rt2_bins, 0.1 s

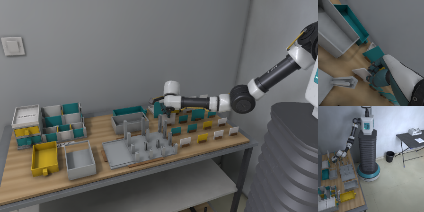R 498 -469 81, -25 -11 -96, 42 -91 0, 0, tips 15 39 125, 24 54 125, 6 53 126, -10 40 62, -21 39 56. Base. Camera 535 656 692, 1 -90 -44, -100 -3 3

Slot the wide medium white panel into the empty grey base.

0 128 128 140 128 128 128 254 128 128 128 128 128 128 128 128 128 128 128 127 128 128 127 128 128 128
